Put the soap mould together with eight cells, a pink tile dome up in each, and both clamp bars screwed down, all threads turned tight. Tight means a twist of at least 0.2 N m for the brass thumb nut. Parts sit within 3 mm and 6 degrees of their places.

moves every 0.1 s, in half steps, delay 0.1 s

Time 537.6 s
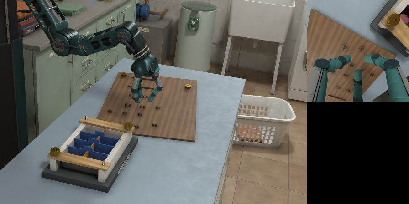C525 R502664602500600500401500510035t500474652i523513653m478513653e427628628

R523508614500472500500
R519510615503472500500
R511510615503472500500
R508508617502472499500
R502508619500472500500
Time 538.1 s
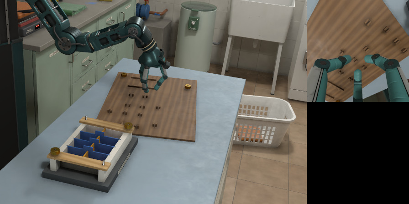C525 R507667631500600500401500485035t500474652i523513653m478513653e429630640

R498508617500472500500
R490510616500472500500
R485510617502472499500
R480508616503472500500
R475508612503472500500
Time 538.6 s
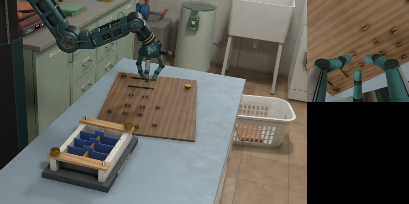C525 R505669665500600500409500458035t500474652i523513653m478513653e426632654

R469510611500470500500
R463512610500470500500
R458512609500470500500
R452512608503472500500
R447514605503472500500
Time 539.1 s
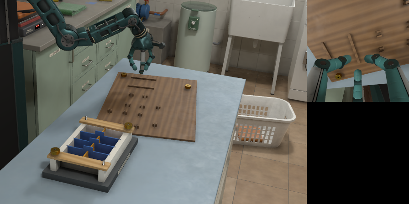C525 R495672693500600500423500436035t500474652i523513653m478513653e421634664

R444518600501470502500
R439524596500470500500
R438530589500472500500
R449536566503480500500
R466538542503486500500
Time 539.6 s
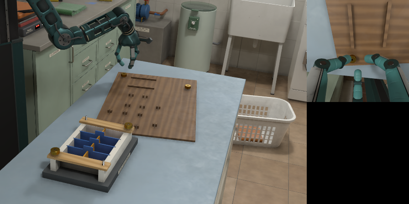C525 R480679717500600500441500419035t500474652i523513653m478513653e414636670

R484528519
hold
hold
R499498498500500500500
R499500498
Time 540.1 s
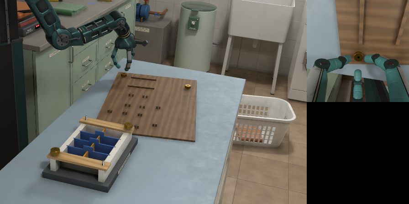C525 R478682719500600500443500418035t500474652i523513653m478513653e412637671

R500500500
hold
R502510499
R500532497
R500546497
R502544499
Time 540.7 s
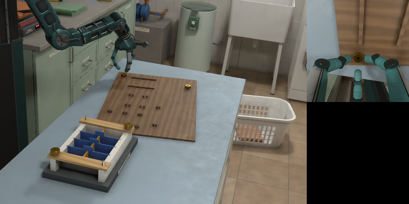C525 R478685719500600500443500418035t500474652i523513653m478513653e412637670

R500532500
R500516500
hold
hold
Rt500502501i497498500m503498500
Rt500504501i495497500m505497500
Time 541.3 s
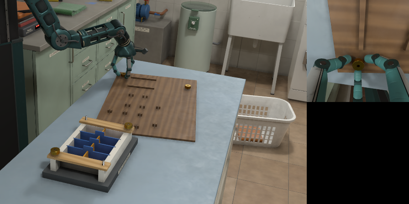C525 R478692719500600500443500418035t500474652i523513653m478513653e412637670

Rt500505500
Rt500506500i495497500m505497500
Rt500505498i495497498m505497498
Rt500510495i487493493m512493493
R500498500t500510495i486492492m514492492
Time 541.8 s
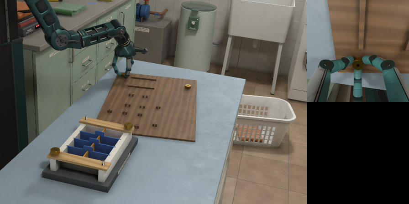C525 R478692719500600500443500418022t500481652i517510653m483510652e412638670

R500488500
R500474500t500513494i483490490m517490490
R500454500t500514493i481489489m519489489
R500444500i481489488
R500460500t500514493
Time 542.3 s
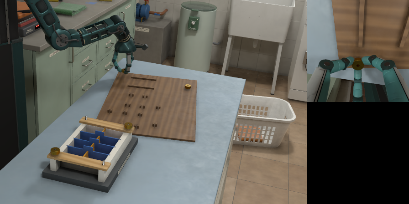C525 R478684719500600500443501418020t500482651i516509652m484509652e412637670

Ri480488488m519489489
Rt500515493m520488488
Ri479488488
R502494499
R505474489
R512452476500502500500
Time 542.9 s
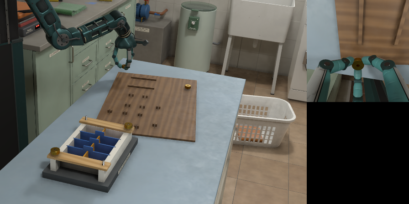C525 R479680718500600500443500418020t500482651i516509652m484509652e413637671

R526444447500504500500
R538446419498508501500
R542458398498510501500
R541468392500510500500
R535480388500510500500
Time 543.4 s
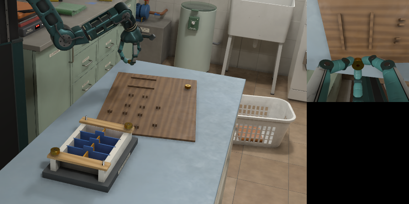C525 R487668697500600500438500422020t500482651i516509652m484509652e418636664

R530484387498510501500
R521488386498510501500
R516492382500510500500
R511496381500510500500
R505496380498510501500
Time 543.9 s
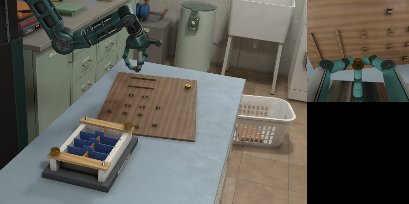C525 R493665668500600501431501428020t500482651i516509652m484509652e421636652

R498498381498512501500
R491500381498512501500
R483500384500510500500
R477498383499510498500
R470500383497512500500
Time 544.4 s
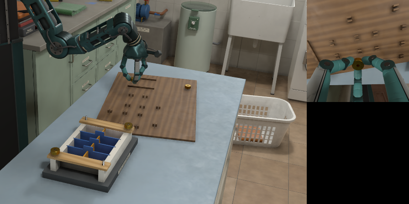C525 R491665640500600501425500434020t500482651i516509652m484509652e420636643

R465500387498512501500
R459500389498512501500
R453500391500510500500
R446502394500510500500
R441502397498512501500
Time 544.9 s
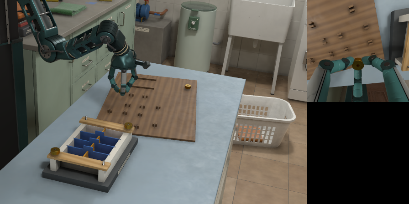C525 R479665608500600501418501443020t500482651i516509652m484509652e414636629

R434502402498512501500
R429504405498512501500
R423508410498512501500
R423512417501512502500
R434522436501508502500
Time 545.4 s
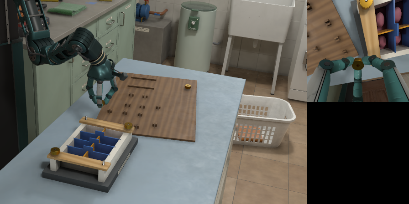C525 R460667584500600500412500452020t500482651i516509652m484509652e405636621

R454526457498506501500
R476520480
hold
hold
hold
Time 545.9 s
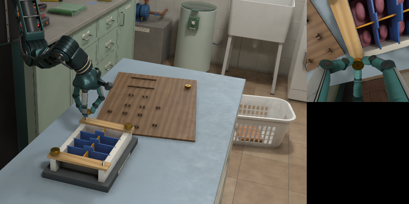C525 R454671578500600500411500454020t500482651i516509652m484509652e402637620

hold
hold
hold
R497504500
R494508499
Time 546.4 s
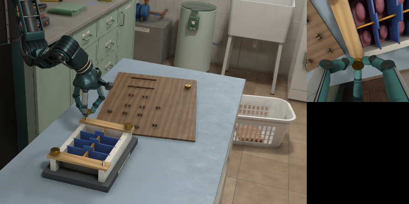C525 R454671578500600500411500454020t500482651i516509652m484509652e402637620

R496508501
R498508501502500499500
R500508500
R500508500
R500506500
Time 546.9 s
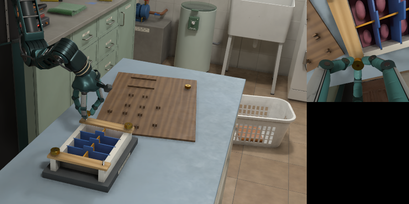C525 R453673578500600500411500454020t500482651i516509652m484509651e401637620

hold
Rt500516492i480487487
hold
hold
R500504500
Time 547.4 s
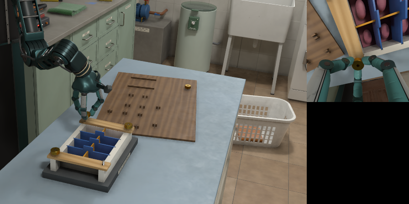C525 R453674578500600500411500454020t500482651i516509652m484509651e401638621

R500508500
R500510500
R500506500
R502504499
R502500499
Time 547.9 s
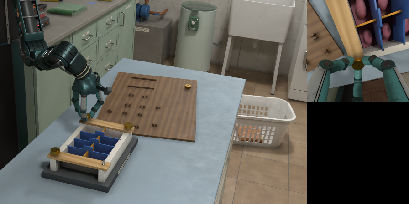C525 R453675578500600500411500454020t500482651i516509652m484509652e401638621

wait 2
Rt500512495i484490491m515491492
Rt500504498i494496497m506497497
Rt500499500i501500500m499500500
Rt500499500i501501500
Rt500498500i501501500m499501500
Rt500498500i502501500m499501500
Rt500494500i505503500m495503500
Rt500492500i508504500m491505500
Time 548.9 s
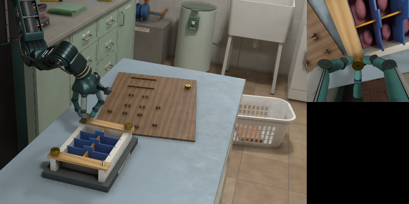C525 R453675578500600500411500454026t500479652i518511652m481511652e401638621

Rt500493500
Rt500495500m495503500
Rm499501500
hold
R499500498
R492498496
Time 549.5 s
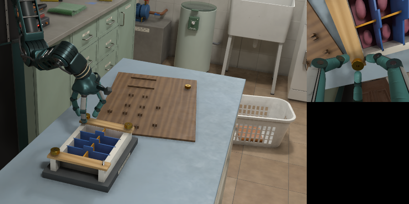C525 R453675578500600500411500454044t500470652i526515652m474515652e401638621

R485494493
R485496493
R490498493
R493500480
R489500464t500501500
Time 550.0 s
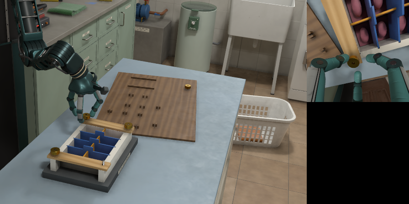C525 R451674576500600501411501454045t500467652i526515652m474515652e400638620

R474500460t500503500
R457502467
R447502489t500508499
R449502515t500508498
R473498534
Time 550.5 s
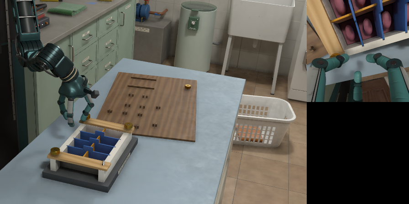C525 R442675571500600501411501455043t500471652i526515652m474515652e397638618

R499498543t500499500
R528500539
R544502527
R548502505t500497501
R547500483t500493502
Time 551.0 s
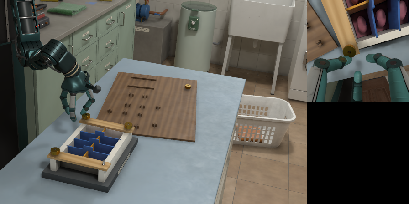C525 R445675579500600501411500454040t500475651i526515652m474515652e397640623

R531500461t500492502
R507502448
R478502452
R457498467t500503499
R448498493t500505499
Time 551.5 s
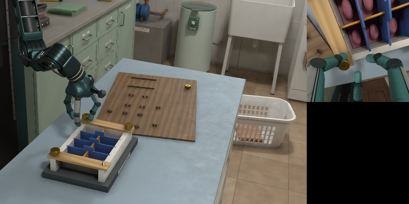C525 R448675570500600501411500454048t500464654i526515652m474515652e400636617

R453500517t500506499
R474500536t500505499
R499500540t500502500
R526502536
R541502527t500499500
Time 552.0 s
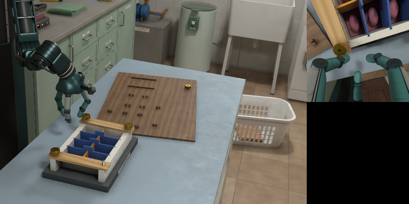C525 R442675577500600500411500454041t500474651i526515652m474515652e396640623

R549500507
R548500485t500491502
R534500461t500491502
R511500447t500496501
R479502451
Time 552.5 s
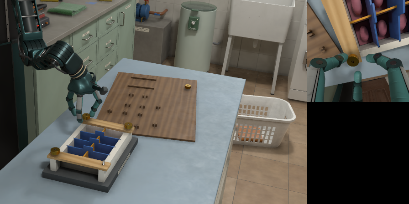C525 R451675574500600500411500454047t500465653i526515652m474515652e400637618

R454500467t500502500
R447498494t500504500
R454498518t500506499
R477500536
R500500542
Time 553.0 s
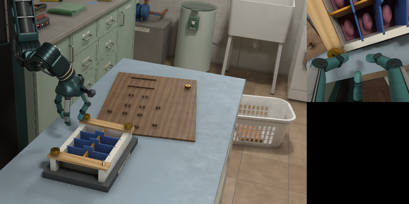C525 R440675573501600500411501455044t500469653i526515652m474515652e396639620

R526502536
R543502526
R549500507
R550500484t500492502
R534500461t500492502
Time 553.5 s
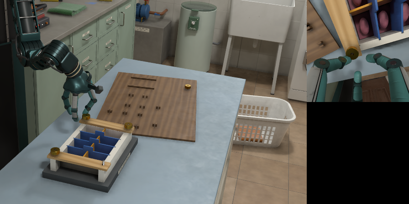C525 R448675579500600501411500453044t500470652i526515652m474515652e399639622

R509502447t500496501
R478502452
R455498468t500502500
R448498493t500504499
R453500517t500507498
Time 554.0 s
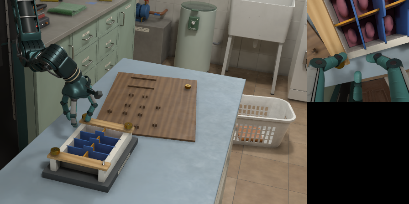C525 R444675569501600500411501455047t500466654i526515652m474515652e398637617

R474500536
R500500542
R527500537
R543502526
R550500508
